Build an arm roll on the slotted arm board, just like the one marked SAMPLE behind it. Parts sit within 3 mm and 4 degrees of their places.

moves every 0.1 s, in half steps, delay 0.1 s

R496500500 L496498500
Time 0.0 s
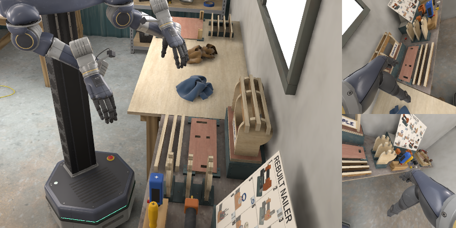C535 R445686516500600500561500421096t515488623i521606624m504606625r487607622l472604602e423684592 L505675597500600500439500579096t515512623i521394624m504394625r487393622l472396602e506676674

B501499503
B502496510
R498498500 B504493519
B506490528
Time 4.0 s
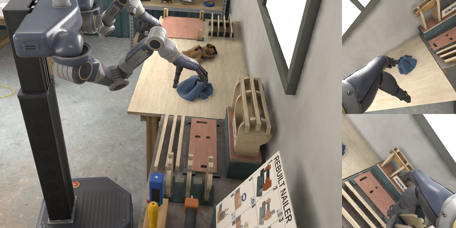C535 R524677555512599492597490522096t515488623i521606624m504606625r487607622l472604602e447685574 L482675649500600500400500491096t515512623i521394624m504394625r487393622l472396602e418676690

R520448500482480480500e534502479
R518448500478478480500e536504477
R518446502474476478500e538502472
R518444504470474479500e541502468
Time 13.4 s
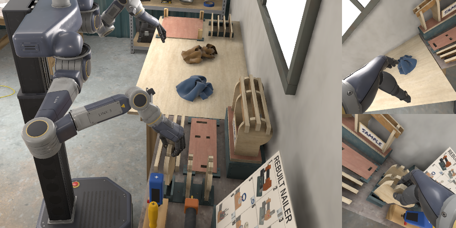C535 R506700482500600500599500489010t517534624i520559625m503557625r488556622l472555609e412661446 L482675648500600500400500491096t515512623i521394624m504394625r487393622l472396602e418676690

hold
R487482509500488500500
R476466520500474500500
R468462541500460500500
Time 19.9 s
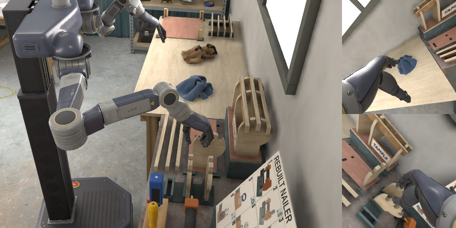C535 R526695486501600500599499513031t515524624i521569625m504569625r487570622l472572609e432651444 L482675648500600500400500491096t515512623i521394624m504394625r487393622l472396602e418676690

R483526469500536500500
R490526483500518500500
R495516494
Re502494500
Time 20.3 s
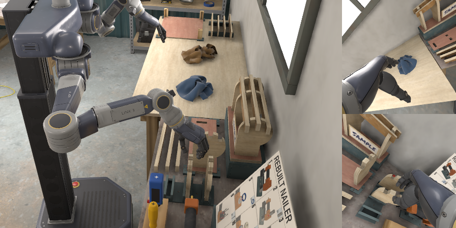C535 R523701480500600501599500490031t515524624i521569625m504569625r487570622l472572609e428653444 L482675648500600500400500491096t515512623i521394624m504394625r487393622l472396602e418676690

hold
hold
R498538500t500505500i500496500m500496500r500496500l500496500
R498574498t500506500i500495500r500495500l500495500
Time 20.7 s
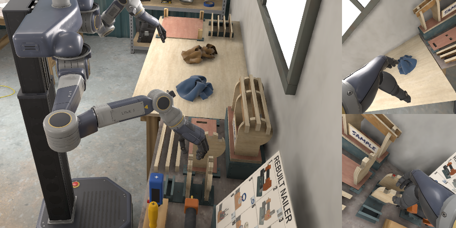C535 R523702480500600500599500490030t515524624i521569625m504569625r487570622l472572609e428653444 L482675648500600500400500491096t515512623i521394624m504394625r487393622l472396602e418676690

R498570498t500506500i500495500m500495500r500495500l500495500
R498546500t500505500i500495500m500495500r500495500l500494500e498520504
R498522500t500504500i500495500m500495500r500495500l500494500e502506502
Rt500505500i500494500m500495500r500495500l500494500
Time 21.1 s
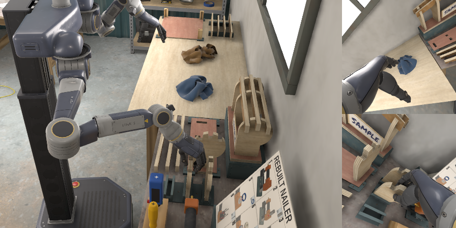C535 R523716480500600500600500490017t515531625i521563626m504563625r487563622l472564610e427661445 L482675648500600500400500491096t515512623i521394624m504394625r487393622l472396602e418676690

Rt500505500i500494500m500495500r500495500l500494500
Rt500500499i500499500m500495500r500495500l500494500
Rt501507498i500497499m500499500r500495500
Rt501516494i499494497m500499498r501498499
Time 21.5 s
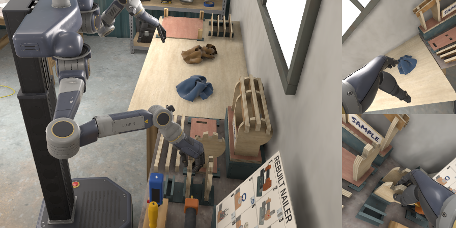C535 R523716480500600500600500490013t515531625i521559626m504558626r487557622l472557610e427661445 L482675648500600500400500491096t515512623i521394624m504394625r487393622l472396602e418676690

Rt502524492i499490496m500498498r501497499
Rt502524491i499490496m500496498
Rr500497499
Rt502522492r500496498l501498499
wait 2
Rr501497499
R498494500
R498480500
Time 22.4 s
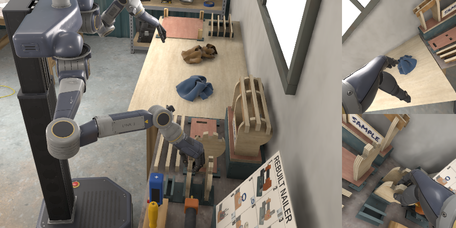C535 R523716480500600500600500490010t515533624i521558625m504558625r487557622l472557609e427661445 L482675648500600500400500491096t515512623i521394624m504394625r487393622l472396602e418676690

R498460500
R498444500
R498434502
R498444502e508466495
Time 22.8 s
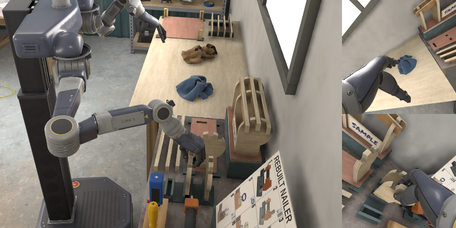C535 R523708480500600500600500490010t515534624i521558625m504558625r488558622l472556609e427657445 L482675648500600500400500491096t515512623i521394624m504394625r487393622l472396602e418676690

R498464502
R498484500t500520492i500487495l500499500
hold
hold
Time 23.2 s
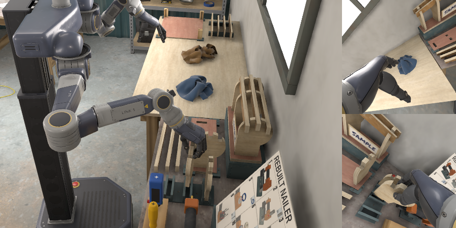C535 R523700480500600500600500490010t516534624i521559625m504558625r488557622l473555609e428652444 L482675648500600500400500491096t515512623i521394624m504394625r487393622l472396602e418676690

R488490517500494500500
R476484540500488500500
R468486565500478498500
R466490584500470498500e512494503
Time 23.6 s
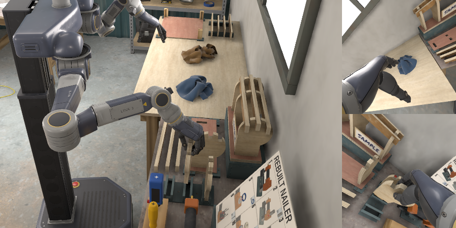C535 R521699484500600500600500495010t516534624i522559625m504558625r488557622l472555609e428652444 L482675648500600500400500491096t515512623i521394624m504394625r487393622l472396602e418676690

R469494593500466500500e520492500
R473496597500462500500e535496505
R481498600500458500500e547502508
R489500599500456500500e557502511
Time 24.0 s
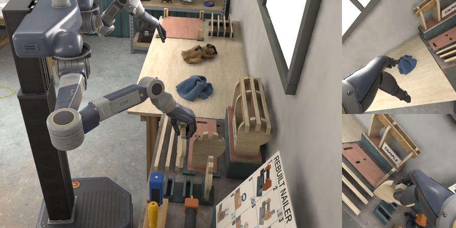C535 R515697504501600500598499520010t516534624i522559625m504558625r488557622l472555609e432651444 L482675648500600500400500491096t515512623i521394624m504394625r487393622l472396602e418676690

R495502599502454500500e566502518
R501502598502452500500e573506525
R507502598502452498500t499520493i499488496e577508533
R513504597502452498500e580508539
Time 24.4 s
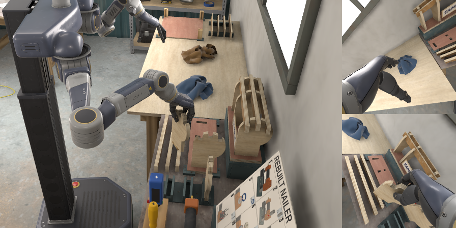C535 R514698526501600500584499553010t516534624i522559625m504558625r488557622l472555609e446652448 L482675648500600500400500491096t515512623i521394624m504394625r487393622l472396602e418675690

R521506596502452500500e583510546
R527504596502452500500e586512560
R533506591502452498500e581514567
R536508589502454498500e575516573
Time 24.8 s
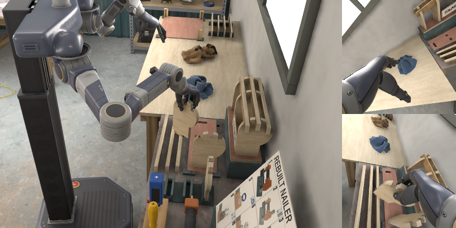C535 R520700548500600502559499581010t516534624i521559626m504558625r488557622l472555609e465654459 L482675648500600500400500491096t515512623i521394624m504394625r487393622l472396602e417676690

R542508586502456500500e570516580
R546510584502458500500e565518590
R554514581502460498500e560518601
R555518577502462498500t498520492m501496498r500497499e552514608
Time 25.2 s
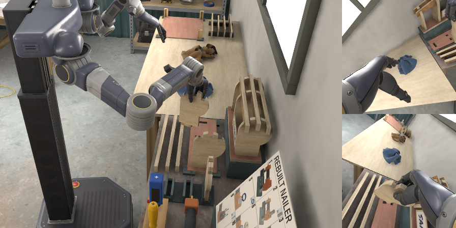C535 R530702568499600503528498596010t516534624i521559626m504558625r488557622l472555609e482657477 L482675649500600500400500491096t515512623i521394624m504394625r487393622l472396602e417675690

R559520571502468498500e542508611
R558522563502472498500e535502615
R544526546502482498500
R533526529500494498500
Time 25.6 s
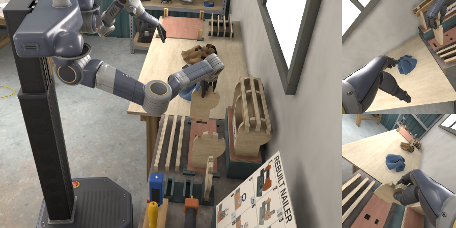C535 R543707585499600504502496600010t516534624i521559626m504558625r487557622l472555609e492659502 L482675649500600500400500491096t515512623i521394624m504394625r487393622l472396602e417676690

R519520512
R506512503
R502504498
hold
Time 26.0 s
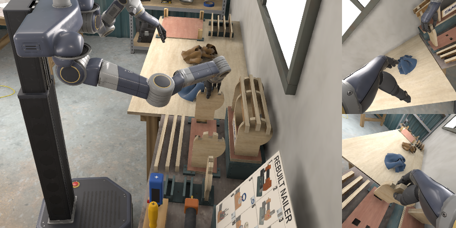C535 R548712589499600503499497600010t516534624i521559626m504558625r487557622l472555609e493660512 L482675649500600500400500491096t515512623i521394624m504394625r487393622l472396602e418676690

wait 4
R498498496
hold
hold
hold
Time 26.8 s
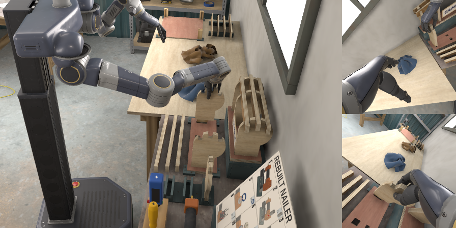C535 R548713589499600503499497600010t516534624i521559626m504558625r487557622l472555609e493660512 L482675649500600500400500491096t515512623i521394624m504394625r487393622l472396602e417676690

R496500498498502500500t497520492r500496498l501500500
R496502498
R496506498498502500500
R498508498
R498508498
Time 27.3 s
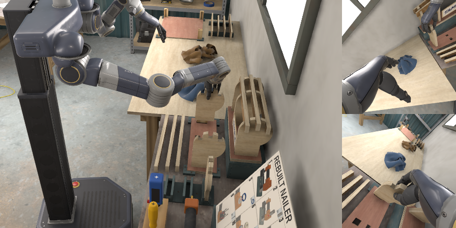C535 R548714589499600502500498600010t515534624i521559626m504558625r487556621l473556609e493660512 L482675649500600500400500491096t515512623i521394624m504394625r487393622l472396602e418676690

R498508498
R498508498
R498508498
R498508496
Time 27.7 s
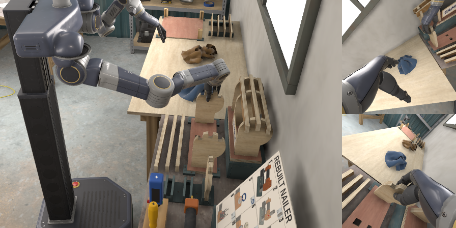C535 R548716589499600502501498600010t515534624i521559626m504558625r487557621l473556609e493662513 L482675649500600500400500491096t515512623i521394624m504394625r487393622l472396602e418676690

R496508496
hold
Rt498520493r501497499l499499499
R498502498
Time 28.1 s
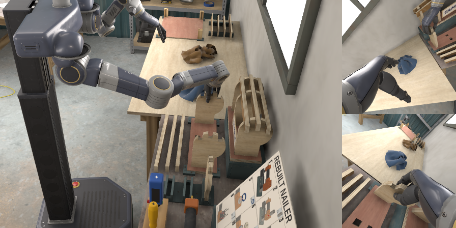C535 R548717589499600502501498600010t515534624i521559626m504558625r487556621l473556609e493662513 L482675649500600500400500491096t515512623i521394624m504394625r487393622l472396602e418676690

hold
R498504498t498516495i499490497m500497499r501497499
R498502496t499506498i500496499m500499500r500499500
Rt500499500i500501500m500501500r500501500l500501500
R498500496t500498500i500502500m500502500r500502500l500502500
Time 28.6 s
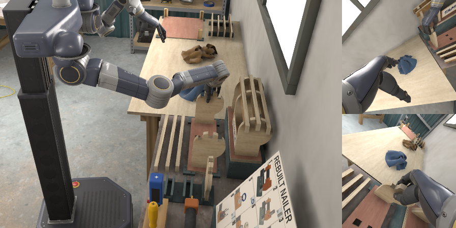C535 R548717589499600502501498600011t515533624i521559626m504559625r487557622l472555609e493662513 L482675649500600500400500491096t515512623i521394624m504394625r487393622l472396602e418676690

Rt500497500i500503500m500504500r500504500l500504500
R498496498t500497500i500504500m500504500r500505500l500505500
R496490498t500493500i500509500m500508500r500510500l500514500
R496472498i500507500r500509500l501510501
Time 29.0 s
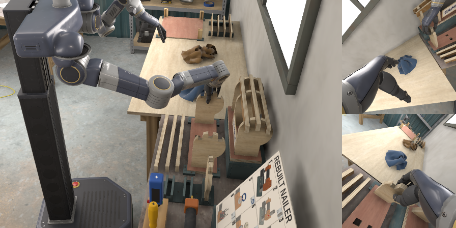C535 R548717589499600502501498600019t515529624i521564626m504563625r487562622l472560609e493662513 L482675649500600500400500491096t515512623i521394624m504394625r487393622l472396602e418676690

R498454496l500509500e506474495
R498436480500506500500e506466475
R496426460500516500500l500502500e501466448
R494440432500526500500e488478417
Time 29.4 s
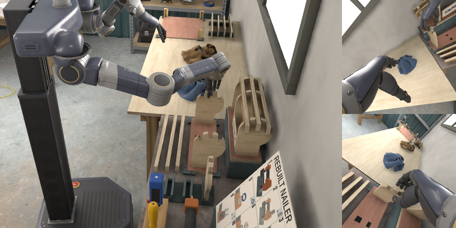C535 R548706587499600502504498600030t515524624i521570626m504569625r487570622l472572609e494658509 L482675649500600500400500491096t515512623i521394624m504394625r487393622l472396602e417676690

R493460406500534500500e477488400
R492476396500540500500e468490399
R492482396500544500500e459488401
R492486396500548500500e456488412
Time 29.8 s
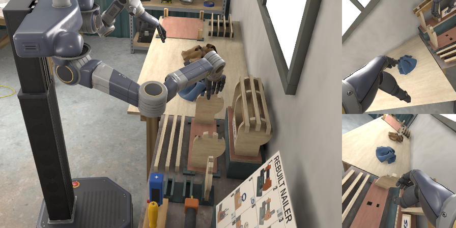C535 R547698566500600501531499595030t515524624i521570626m504569625r487570622l473572609e488654488 L482675648500600500400500491096t515512623i521394624m504394625r487393622l472396602e417676690

R492488396498550500500e450484418
R492490398498552502500e449480428
R492492396500552502500e446482435
R492492396500554500500e442478439
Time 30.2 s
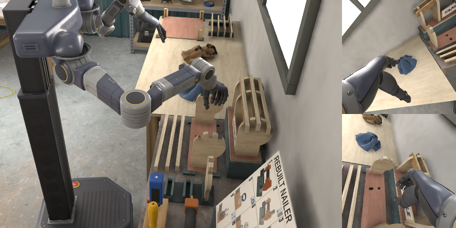C535 R545695543500600501566499575030t515524624i521570626m504569625r487570622l473572609e477650469 L482675649500600500400500491096t515512623i521394624m504394625r487393622l472396602e417676690

R492494396500554500500e445476449
R492496398498552500500e448478457
R492496398498552502500e450484464
R492498398500550502500e451486470
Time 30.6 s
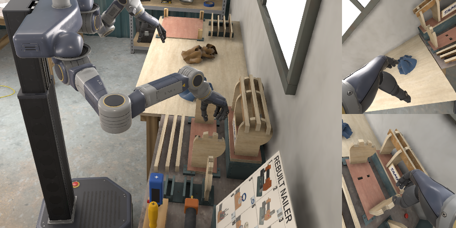C535 R543695520501600500590499543030t515524624i521570626m504569625r487570622l473572609e463645456 L482675648500600500400500491096t515512623i521394624m504394625r487393622l472396602e418676690

R492500396500548500500e453486470
R492504396498546500500e458492476
R492506398498542500500e462496481
R492512398500534500500e462502483
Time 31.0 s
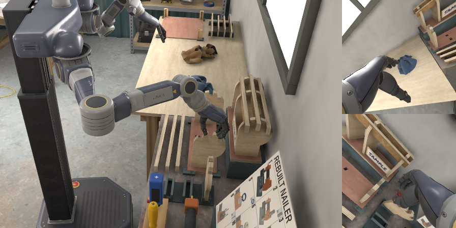C535 R542695497500600500600500507030t515524624i521570626m504569625r487570622l473572609e452643450 L482675648500600500400500491096t515512623i521394624m504394625r487393622l472396602e418676690

R493520402500528500500e465508487
R495524430500518500500
R496524462
R497514486
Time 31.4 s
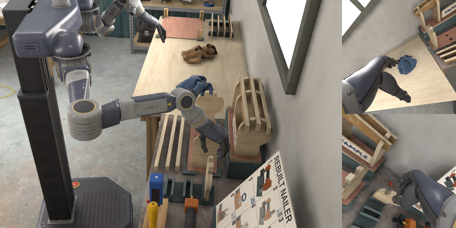C535 R541700479500600501599500489030t515524624i521570626m504569625r487570622l473572609e444644447 L482675648500600500400500491096t515512623i521394624m504394625r487393622l472396602e417676690

R498502498
hold
hold
hold
hold
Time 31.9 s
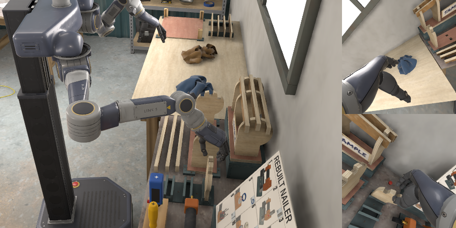C535 R541701478500600500599500490030t515524624i521570626m504569625r487570622l473572609e443646446 L482675648500600500400500491096t515512623i521394624m504394625r487393622l472396602e417676690

R498500502
hold
R498498502
R498498502
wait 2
R498538500t500506500i500493500m500496501r500495500l500495500
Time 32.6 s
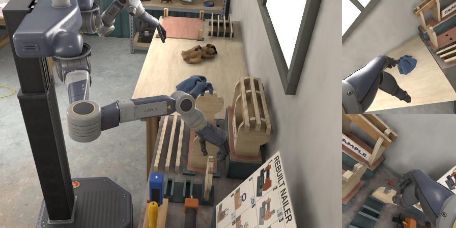C535 R541701478500600500599500490030t515524624i521570626m504569625r487570622l473572609e443646447 L482675648500600500400500491096t515512623i521394624m504394625r487393622l472396602e417676690

R500572500
R500568500i500493500m500495500r500495500l500495500e507532505
R498544500t500505500i500493500m500494500r500495500l500495500
R496520500i500493500m500494500r500495500l500495500
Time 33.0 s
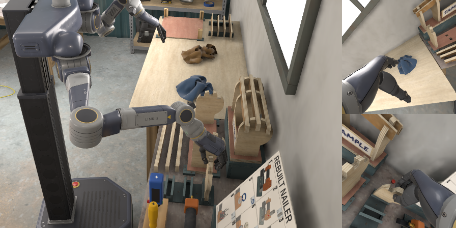C535 R541713478500600500599500490019t515529624i521563626m504565626r487565622l473567609e444652447 L482675648500600500400500491096t515512623i521394624m504394625r487393622l472396602e417676690

Rt500505500i500493500m500494500r500495500l500495500
Rt499500500i500498499m500494500r500495500l500495500
R498500498t500500499m500494499r500495500l500495500
Rt501510497i499492497m500498498r500492500l500491500
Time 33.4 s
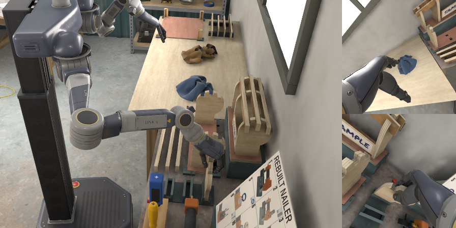C535 R541715479500600500599500490012t515531625i522558627m504558626r487559622l473561609e444653447 L482675648500600500400500491096t515512623i521394624m504394625r487393622l472396602e417676690

Rt502520494i499489497m500498498r500493500
Rt502527491i499486496m500497498r501496499
Rt502526491r501495498
Rr501494497
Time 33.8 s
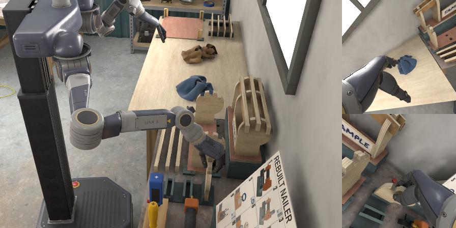C535 R541715478500600500599500490010t515531625i521555626m504556625r487555623l472554610e444653447 L482675648500600500400500491096t515512623i521394624m504394625r487393622l472396602e417676690

Rr501495498
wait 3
R498496500
R498482500
R498462500
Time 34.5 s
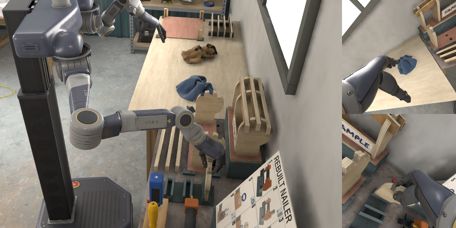C535 R541715478500600500600500490010t516531625i522555626m504556625r488555623l472554610e444653447 L482675648500600500400500491096t515512623i521394624m504394625r487393622l472396602e418676690

R498442500
R498432502
R498444502e502466498
R498464500t500524491i498485493m500498499r500495498l501499499
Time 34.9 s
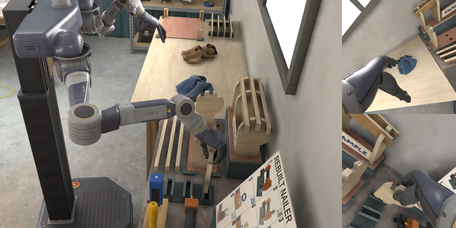C535 R541703478500600500599500490010t516531625i522556627m504556625r488554623l473553610e443648447 L482675648500600500400500491096t515512623i521394624m504394625r487393622l472396602e418676690

R498482500
hold
hold
hold
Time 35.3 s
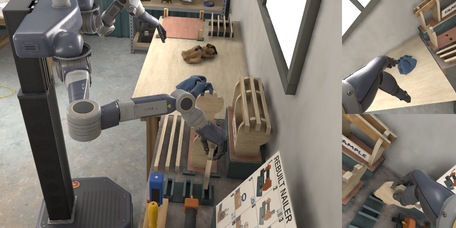C535 R541700478500600500599500490010t517532625i520557626m504556625r487553622l473552609e443645446 L482675648500600500400500491096t515512623i521394624m504394625r487393622l472396602e418676690

R481492512500494500500
R460486526500486500500
R440486544500474500500t499523492r501495498l499500500
R427488559500466500500e459498490
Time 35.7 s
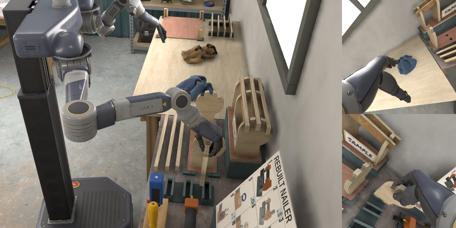C535 R535698482500600500600500497010t517532625i520557626m504556625r487553622l473552609e440645446 L482675648500600500400500491096t515512623i521394624m504394625r487393622l472396602e418676690

R424492569500460500500e465498493
R429496575500456500500e471504495
R437498580502452500500e484510498
R444498584502450500500t498523492m500499500e498508500
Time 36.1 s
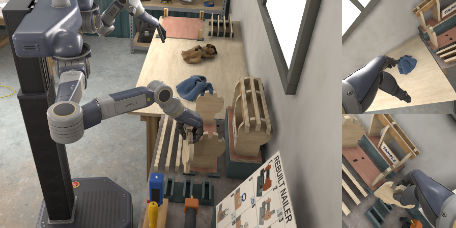C535 R520697498501600500596499529010t516532625i520557626m504556625r487553622l472552609e432645444 L482675648500600500400500491096t515512623i521394624m504394625r487393622l472396602e417676690

R454500589502448502500e518510502
R465502596502446502500e543510508
R481504598502446500500
R497506599500446500500
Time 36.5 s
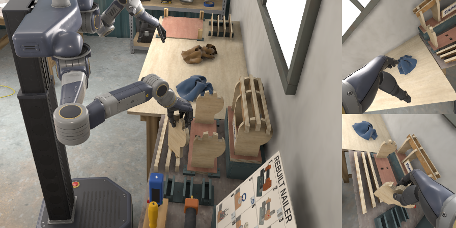C535 R511698519500600501576499565010t516532625i520557626m504557625r487553623l472552609e435647445 L482675648500600500400500491096t515512623i521394624m504394625r487393622l472396602e417676690

R515508597500446500500
R531510594502448500500e603520551
R544512586502450500500e602520563
R556512579502452500500t497523492i500483494r501494497e599524575
